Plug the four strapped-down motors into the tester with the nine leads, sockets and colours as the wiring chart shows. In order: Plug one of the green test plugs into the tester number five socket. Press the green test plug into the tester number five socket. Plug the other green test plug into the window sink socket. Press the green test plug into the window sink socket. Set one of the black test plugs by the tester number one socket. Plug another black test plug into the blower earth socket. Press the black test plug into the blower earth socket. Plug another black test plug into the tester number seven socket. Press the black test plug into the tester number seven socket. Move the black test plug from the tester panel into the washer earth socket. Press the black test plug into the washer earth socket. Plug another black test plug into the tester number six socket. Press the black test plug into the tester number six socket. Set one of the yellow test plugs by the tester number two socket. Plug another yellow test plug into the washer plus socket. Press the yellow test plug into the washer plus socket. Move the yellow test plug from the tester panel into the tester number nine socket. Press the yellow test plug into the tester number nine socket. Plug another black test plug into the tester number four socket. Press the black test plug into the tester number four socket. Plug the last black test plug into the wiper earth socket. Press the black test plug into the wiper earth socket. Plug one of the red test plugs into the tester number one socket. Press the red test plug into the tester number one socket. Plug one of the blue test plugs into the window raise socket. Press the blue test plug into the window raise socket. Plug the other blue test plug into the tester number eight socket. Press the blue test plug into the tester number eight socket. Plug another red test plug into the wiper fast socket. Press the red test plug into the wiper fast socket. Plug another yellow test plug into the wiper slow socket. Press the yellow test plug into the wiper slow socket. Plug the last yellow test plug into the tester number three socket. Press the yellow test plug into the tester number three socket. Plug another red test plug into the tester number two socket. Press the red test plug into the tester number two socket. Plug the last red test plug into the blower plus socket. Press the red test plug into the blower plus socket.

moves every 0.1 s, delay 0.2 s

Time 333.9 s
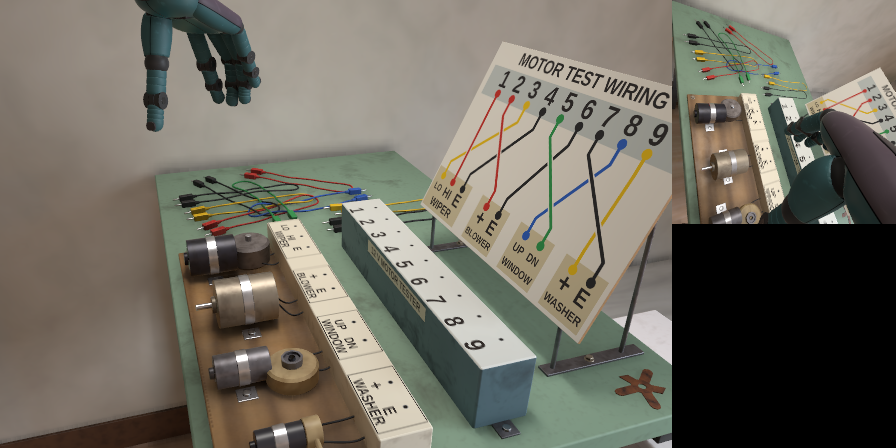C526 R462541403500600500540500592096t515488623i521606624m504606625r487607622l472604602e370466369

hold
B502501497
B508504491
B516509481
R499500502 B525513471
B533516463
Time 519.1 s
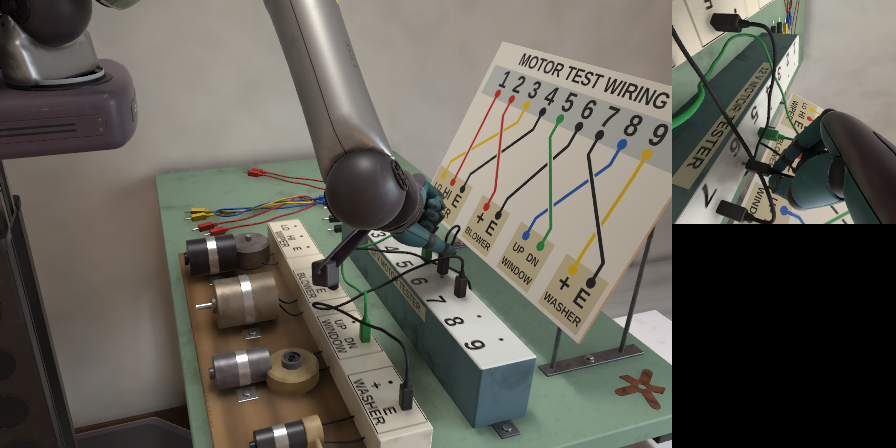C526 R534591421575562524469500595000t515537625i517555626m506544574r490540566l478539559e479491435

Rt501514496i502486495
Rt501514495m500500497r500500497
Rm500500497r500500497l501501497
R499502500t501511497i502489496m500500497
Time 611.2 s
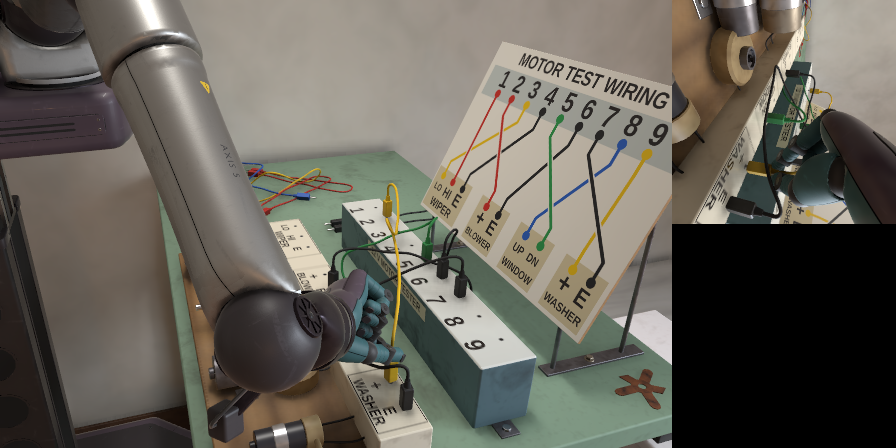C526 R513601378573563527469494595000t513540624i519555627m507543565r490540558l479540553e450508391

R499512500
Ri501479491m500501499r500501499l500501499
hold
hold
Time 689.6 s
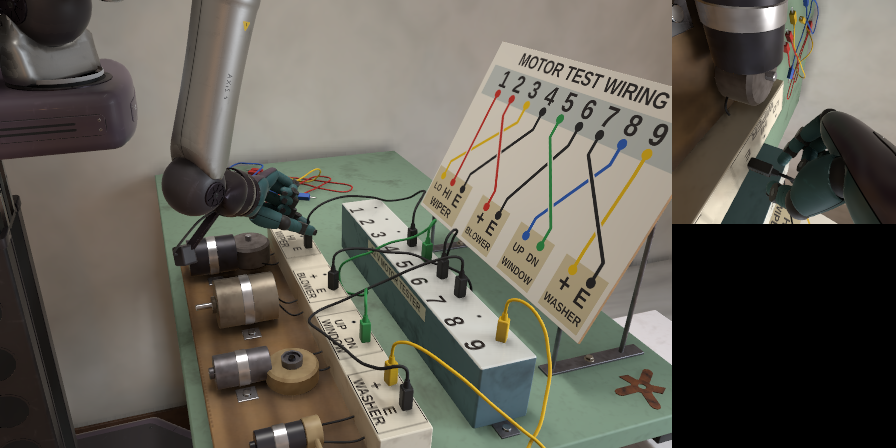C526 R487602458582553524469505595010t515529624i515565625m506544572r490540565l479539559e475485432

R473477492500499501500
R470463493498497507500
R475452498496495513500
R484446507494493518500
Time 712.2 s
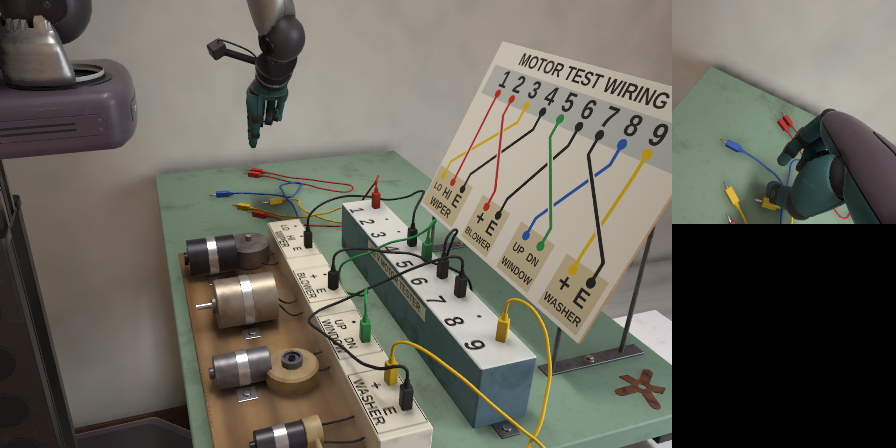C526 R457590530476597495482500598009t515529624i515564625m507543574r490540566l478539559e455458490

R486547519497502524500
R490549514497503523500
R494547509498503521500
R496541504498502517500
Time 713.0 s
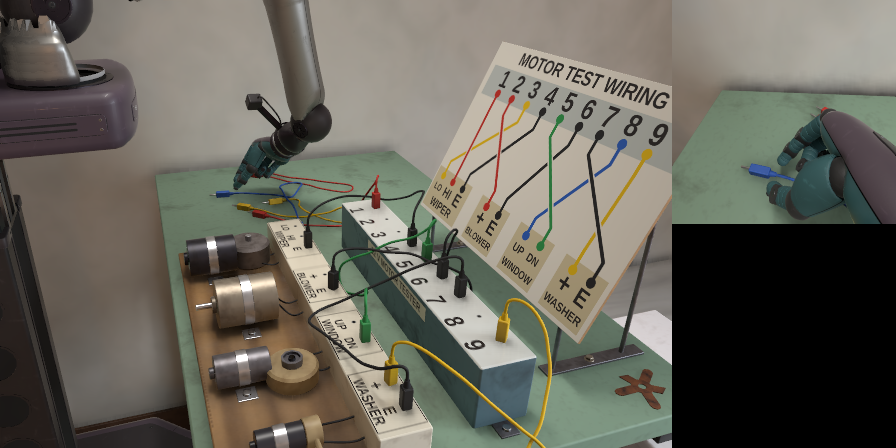C526 R449616539437577491486500599009t515529624i515564625m507543574r490540566l478539559e473493504

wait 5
R500499499
hold
hold
R489502502500499501500t500502500i500497500
R480506504500498501500t501508498i501492498m500500498r500500498l501500499
R478511505500497501500t500503499i500497499m499500500r500500499l501500500
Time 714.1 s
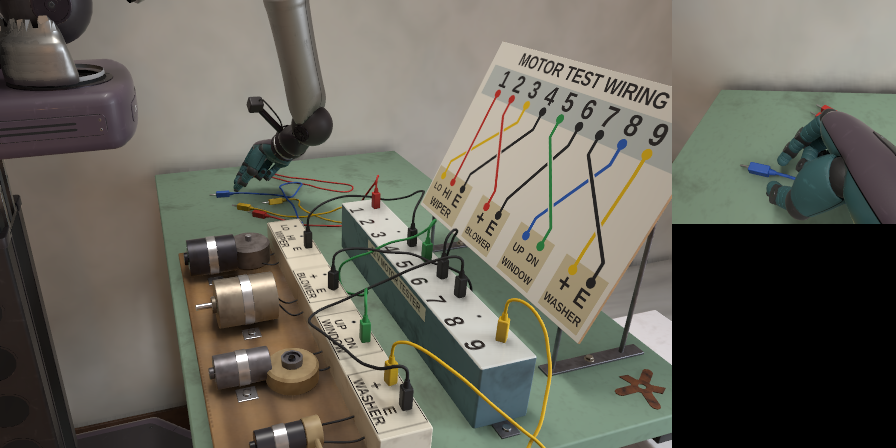C526 R449616539437577491486500599009t515530624i515564625m507543574r490540566l478539559e473493504

R484515503500497501500t500498500i500503500r500501500
R491515500r500500501l500500501
R496512499t500497501m500500501
R498507499
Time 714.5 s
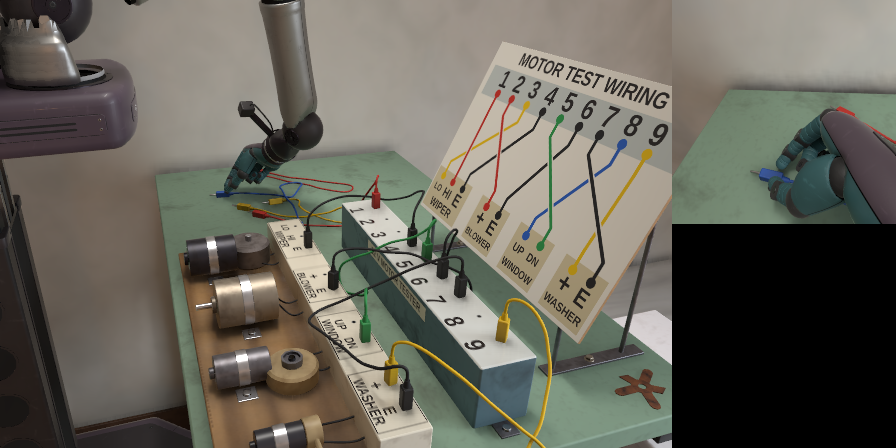C526 R443620541436576489483500598005t515532623i516561625m506544574r490540566l479539559e473498507

Rt499500500
Rt499508498i501493498m500500498r500500498l500500498
Rt499515496i501487496m500500497r500500497
Rt500523492i503479492m500500497l501500497
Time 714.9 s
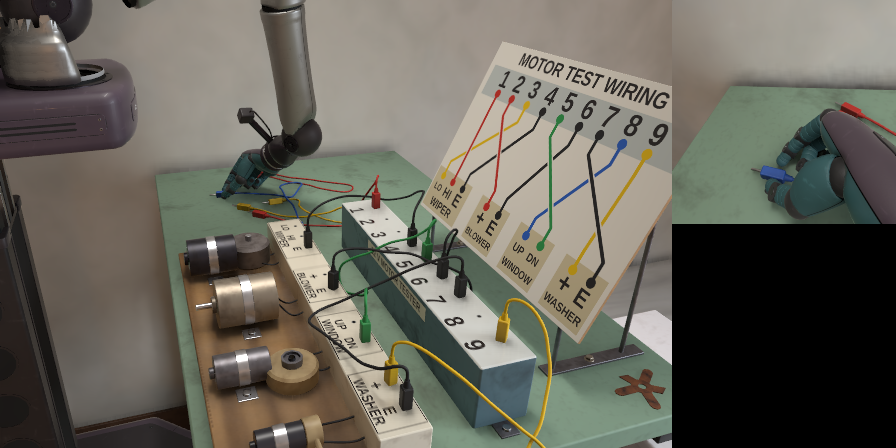C526 R442621541436576489482500598007t517531624i516562625m506544575r490540566l479539560e473499507

Rt499516494i502485494m500500497r500500497l501501497
R500503497t499512496i502488496m500500497r500500497
Rt500521491i503479491m500500497r500500497l500500498
Rt502534481i506467481m500500497r500500497l500500498
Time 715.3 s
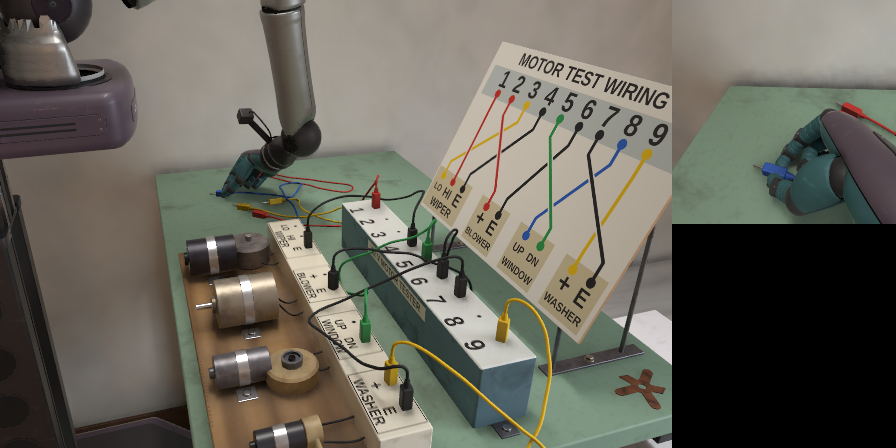C526 R442622541435576489482499598000t518537623i517558623m506544571r490540563l479539556e473499507

Rt502535480i506465479m500500497l500500498
Ri505464478m500500497r500501497l500501498
Rt503535480m500500497l500501498
Rm500500497
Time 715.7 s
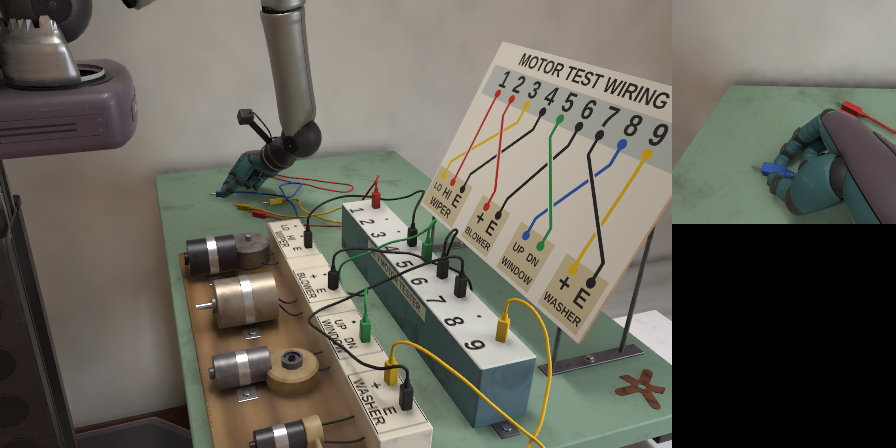C526 R442622541435575489482499598000t518538622i517558624m506544567r490540559l479540554e473499507

Rr499501498l500501498
hold
R501500498m500501499l500501499
R502485497499500498500r500502499e498484495
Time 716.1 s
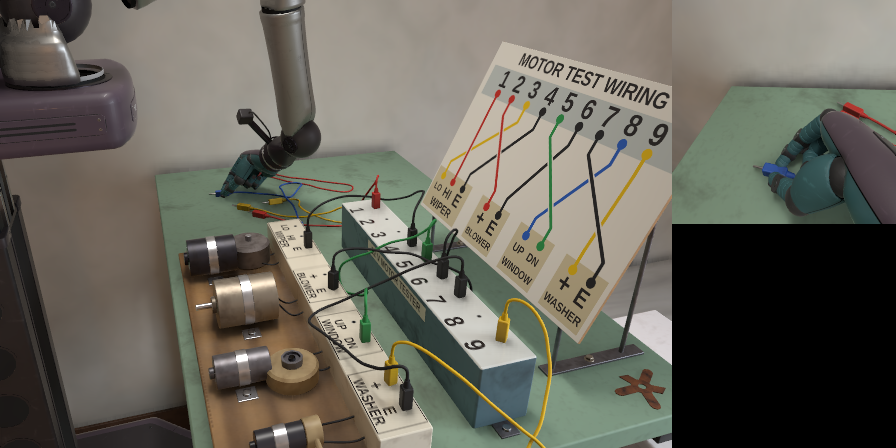C526 R442622541435575489482499598000t517538622i517558624m506544564r490541557l478541551e473499507

R504467496500500497500
R505447495501500494500t503532482i507466480
R507437493502500491500t502525488i506472486m500501499r500501499l500501499
R510433491502500488500t501522491i504476489
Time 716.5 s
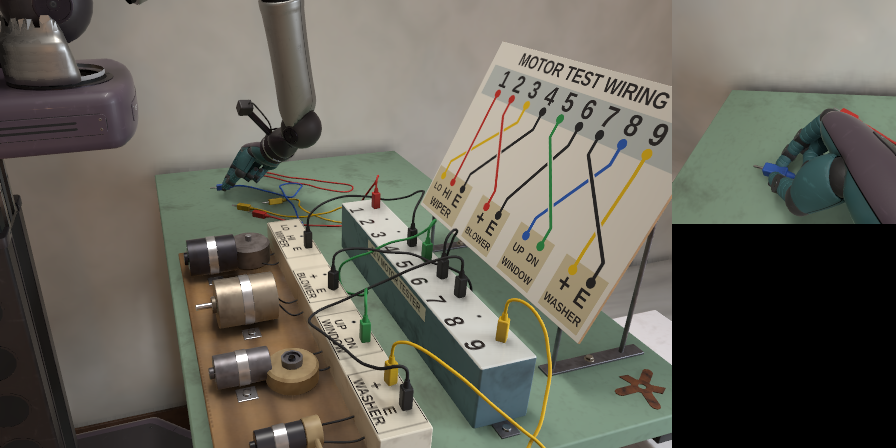C526 R443613540438577489482500598000t517538622i516558624m506545563r490543556l478542551e471490505

R513432490502500487500t502526488i506472486
R515433488502500487500t503530485i507469483l500499501
R517434486502500487500t504535481i506466479m500499500r500500501e455440470
R519436481502500487500t504536479i508465478
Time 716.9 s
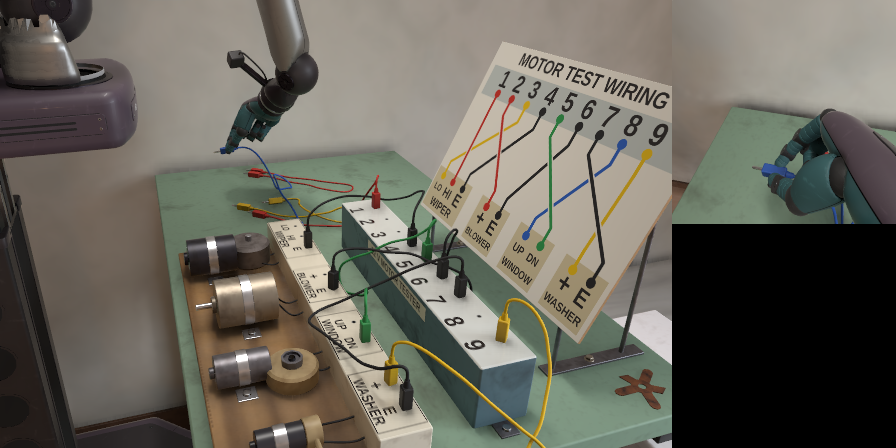C526 R448591538450586491482500598000t517537623i516558624m506546562r490544555l478543550e459465498

R521438477502500487500t504538479i508463477l501500500
R522441472502500487500
R523443469502500487500
R523445466502500487500
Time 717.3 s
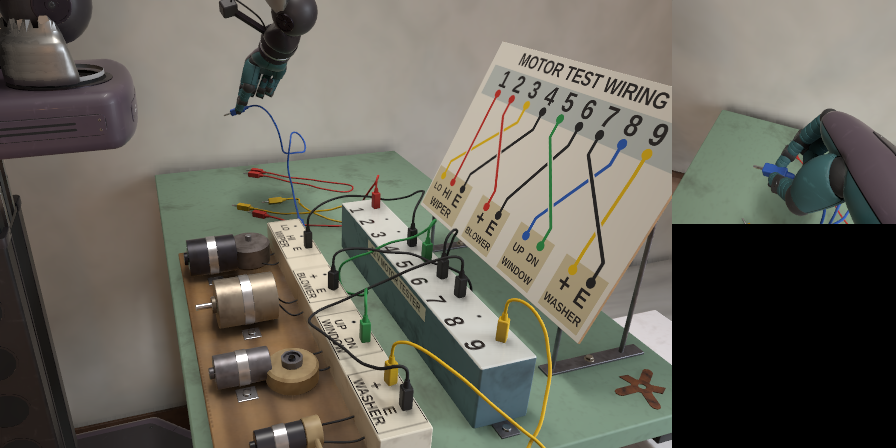C526 R456570531464593494483500598000t517538623i516558624m506545562r490543556l478542551e442447486

R523447464502500487500
R524448461502500487500t504536479i508461476
R525449460502500487500
R525450459502500487500
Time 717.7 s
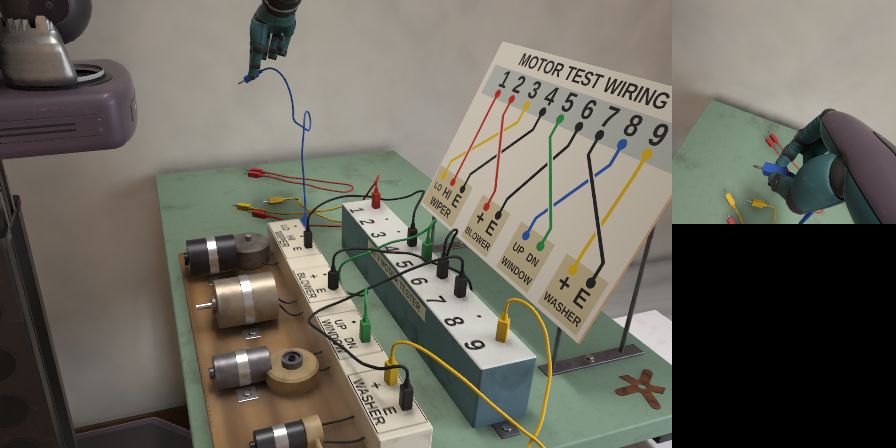C526 R465551519480598497483500599000t517539623i516558624m506545562r490543556l478542551e426438475

R525451458502500487500
R525453458502500487500
R524455458502499487500
R523458460501499488500
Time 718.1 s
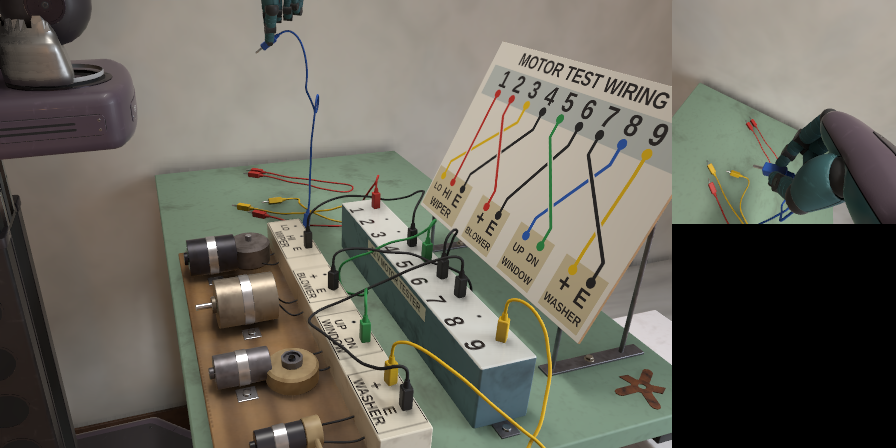C526 R474535506495600500483500599000t517539623i516559624m506545562r490543556l478542551e413434467

R520464464501500490500
R513476476501500493500
R506488488t503532483i507464479
R502496496500500499500t502526487i506470484r500500499
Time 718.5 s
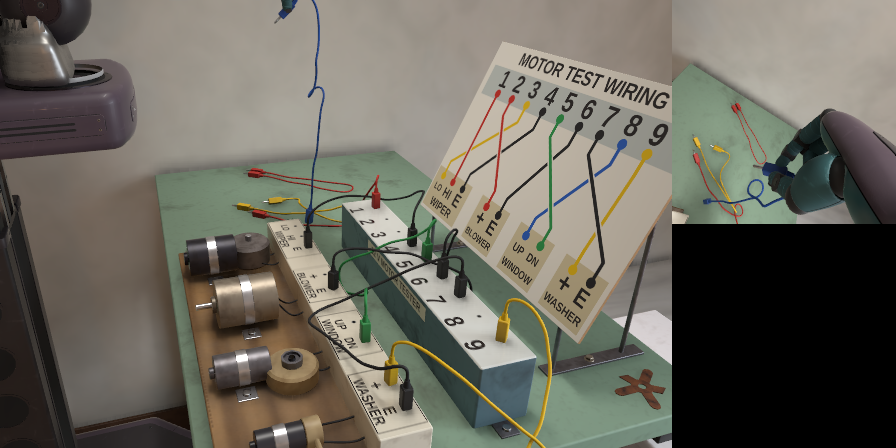C526 R482522494508600502483500599000t517539623i516559624m506545562r490543556l478542551e407434464

Rt501519492i504476489m500501499l500501499
Rt500515495i503481493
hold
Rt501517494m500500501l500499501
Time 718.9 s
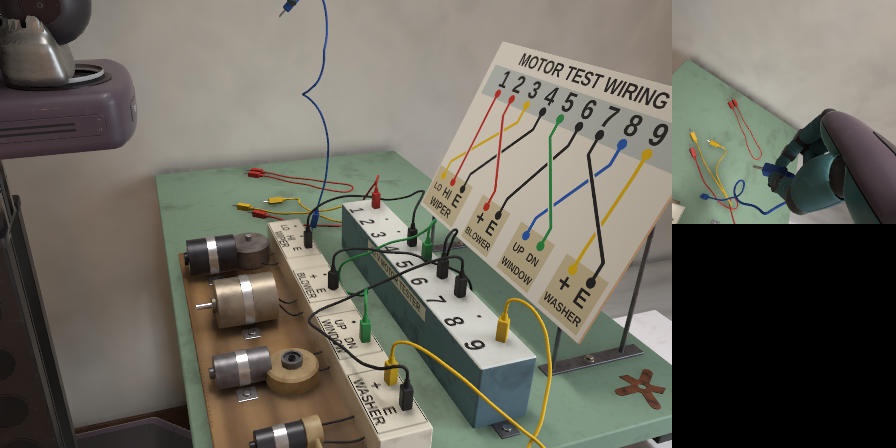C526 R483521493509600502483500599000t517537623i517558624m506546561r490543555l478543550e407434464

hold
hold
hold
hold
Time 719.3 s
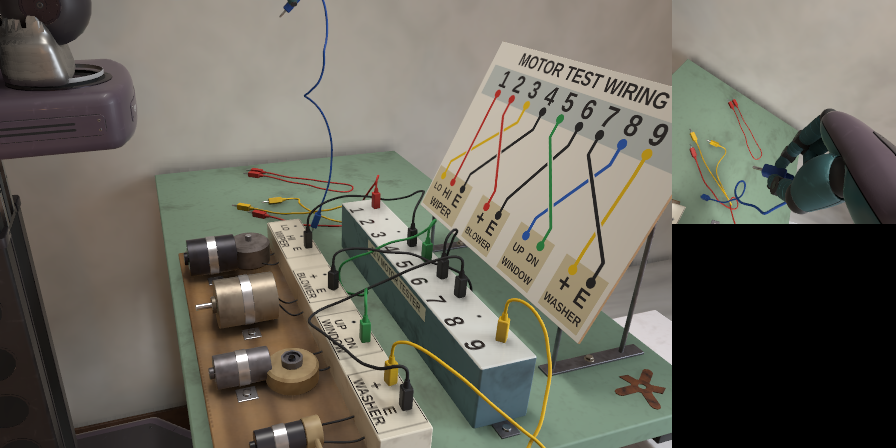C526 R483521493509600502483500599000t517536624i516557625m506546562r490543555l478542551e407434464

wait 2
R506503483500500498500
R512506467500500497500
R519511451501500494500
R521514443502500491500
R522517439502501489500
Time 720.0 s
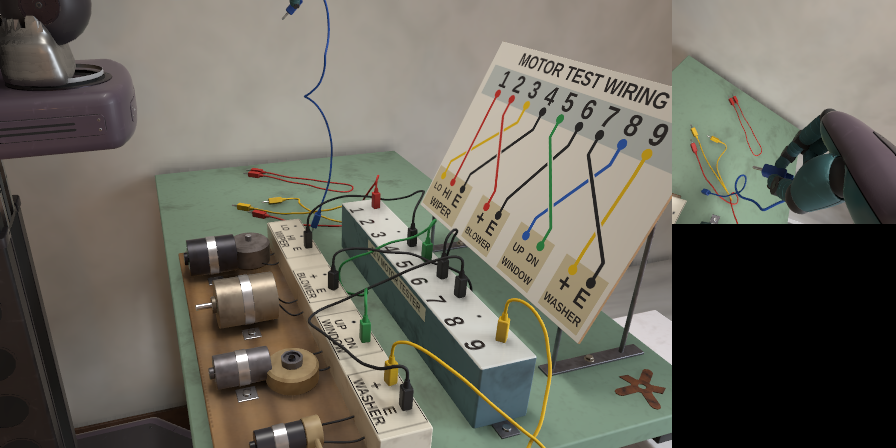C526 R485522487511599502483500599000t517536624i516557625m506546562r490543555l478542551e410434464

R521519438502501488500
R520523439501501488500
R520525440501500488500t502520492i503481491r499500501l501500500
R518529441501500488500t502518493i503483493
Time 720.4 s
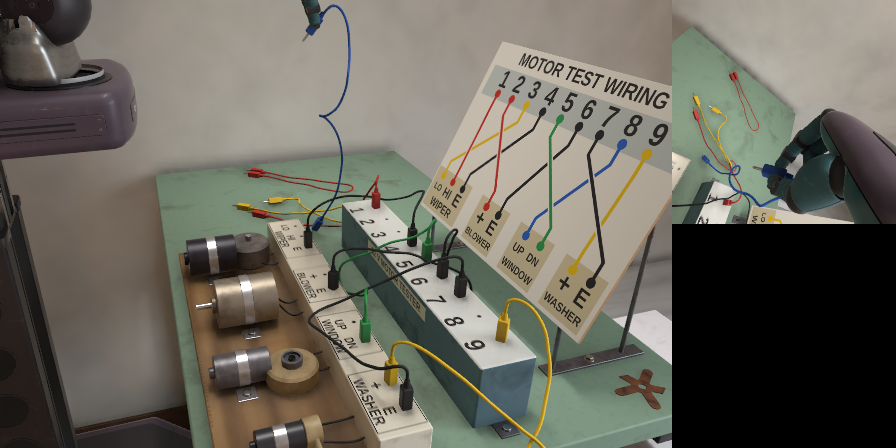C526 R493528467523597504483499599000t517536624i516557625m506546562r490543555l478542551e419435464

R517533442502501488500
R514537445502501488500
R512541447501501487500
R508545449501501487500
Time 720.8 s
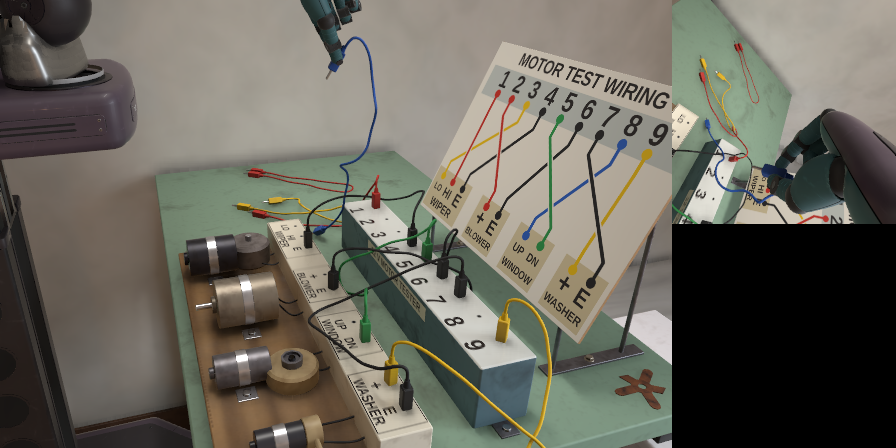C526 R501538447536593506484499599000t517536624i516557625m506546562r489543556l478542551e435440459

R505547451501501487500
R500550453501501488500t502520492i504481491e535529457
R497551455501500488500t501518493i503483493
R492553458501500488500
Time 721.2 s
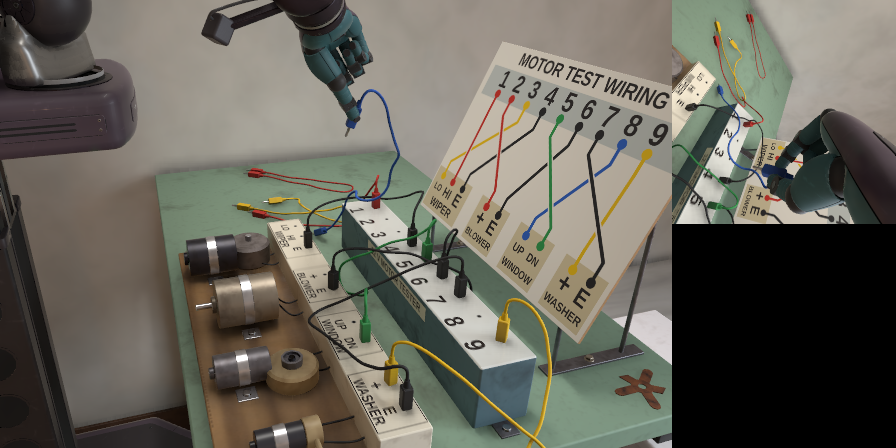C526 R505554430549587508485500599000t517536624i516557625m506546562r489543556l478542551e449449447

R489555461502501487500t503518493i498483492
R485557464502501488500t505522491i503478490
R484558466501501488500t504518493i503483493
R484559471501501488500
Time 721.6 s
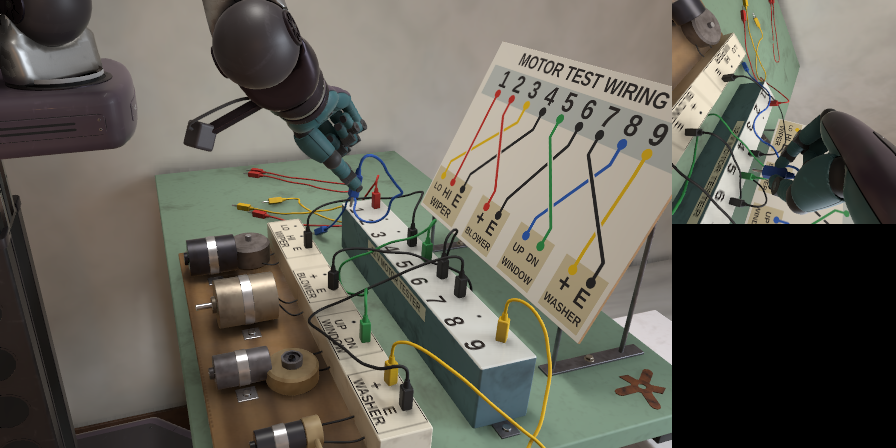C526 R503572416561579510485500599000t516536624i516557624m506546562r489543556l478542551e458462430

R487558477501501488500
R493552487501501489500t502520492i503481492
R500544496501501491500t502519492i503482492
R510529503500500494500t502522490i504479490
